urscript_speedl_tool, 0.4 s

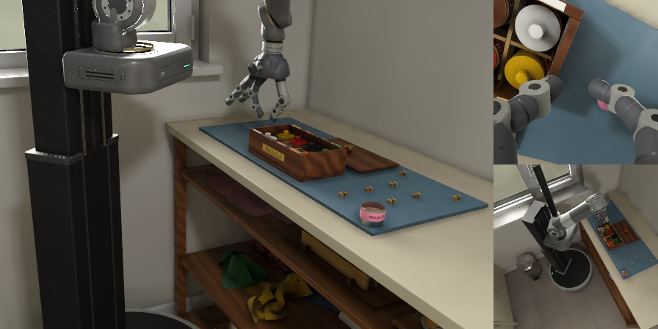R 74 397 1589, -4 100 1, -77 -4 64, 26, tips 0 -25 176, 30 122 159, 0 24 178, -30 122 159. Base. Camera 516, 1 33 94, 100 -4 0

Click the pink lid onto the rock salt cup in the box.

speedl(in_tool([-0.151, 0.154, 0.055, 0.06, -0.04, 1.40]), a=5)
rq_move(212)
set_thumb([0.000, 0.000, 0.000])
set_index([0.000, 0.001, -0.002])
set_middle([0.000, 0.000, 0.000])
set_ring([0.000, 0.004, -0.003])
set_base([0.000, 0.000, 0.000])
